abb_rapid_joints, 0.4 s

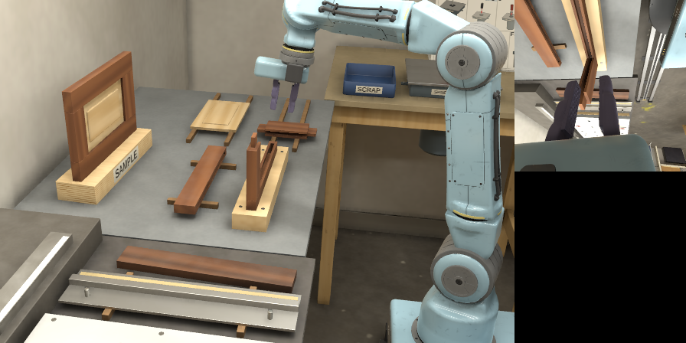R joints 20 3 -5 88 -140 -102 93, 430 -140 1039, 12 9 -99, -99 -7 -12, 24. Torso joints 281. Base. Camera 300 1090 1503, 14 -88 -44, -99 -16 2
MoveAbsJ [19.8,2.6,-4.7,88.4,-140.5,-102.5,93.0], vmax, fine, tool0;
g_MoveTo 23.9;
Set_torso [280.9];
Set_base [0.0,0.0,0.0];

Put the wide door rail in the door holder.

MoveAbsJ [29.3,1.5,-13.2,96.7,-133.7,-88.4,63.7], vmax, fine, tool0;
Set_base [0.0,-0.2,0.0];
